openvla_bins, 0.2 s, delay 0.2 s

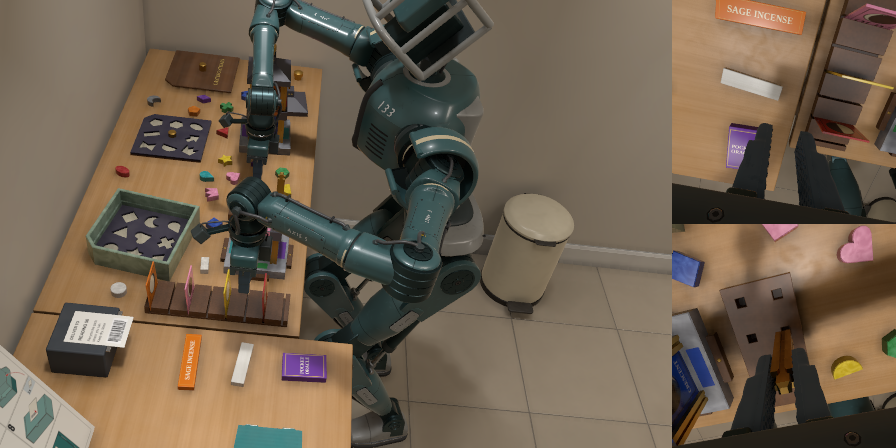R -190 -122 1764, -12 73 67, 3 -67 74, 15. L -173 109 1382, -12 73 67, 3 -68 74, 21. Base. Camera 1223, 12 -73 -67

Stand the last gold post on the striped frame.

126 125 90 128 128 128 0 128 128 128 128 128 128 48 128 128 128
